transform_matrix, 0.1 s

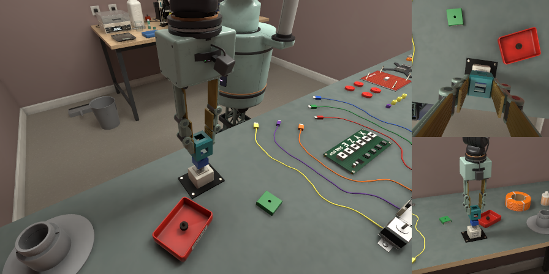R 518 436 160, 0 0 -100, 100 -2 0, 46. Camera 718 767 487, -42 -64 -64, -83 56 -1
matrix: 0.018 1.000 0.001 0.518 1.000 -0.018 -0.002 0.436 -0.002 0.001 -1.000 0.160; gripper: 0.046

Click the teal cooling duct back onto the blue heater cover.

matrix: 0.018 1.000 -0.001 0.519 1.000 -0.018 -0.001 0.436 -0.001 -0.001 -1.000 0.160; gripper: 0.036
